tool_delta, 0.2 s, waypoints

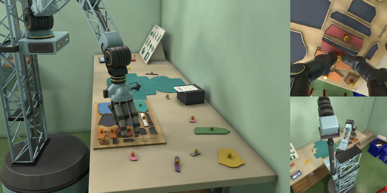R -106 531 1088, 0 100 0, 52 0 -85, 7, tips 0 -14 175, 30 94 176, 0 15 177, -30 96 176. Base. Camera 582, 0 36 93, 100 0 0

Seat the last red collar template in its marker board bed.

R499501502500499500493t500508497i500500500m500485494r500500500 B500500500
